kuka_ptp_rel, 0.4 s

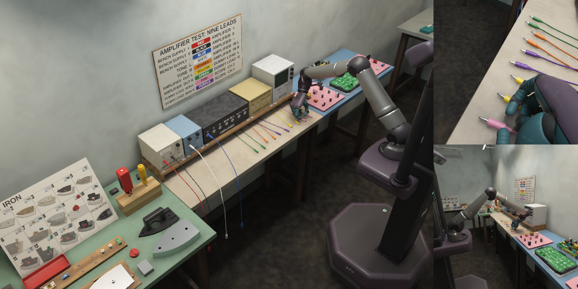R joints 6 51 1 68 33 84 -99, 555 51 815, -33 -3 -94, 0 100 -4, 9, tips 17 30 106, 18 64 108, 6 43 74, -10 40 66, -22 39 60. Torso joints 547. Base. Camera -476 1452 2113, 60 -46 -65, -65 -76 -6

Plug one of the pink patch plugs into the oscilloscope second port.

PTP_REL {A1 0.07, A2 1.03, A3 0.14, A4 0.54, A5 0.02, A6 -1.22, A7 -0.54}
GRIP(8.9)
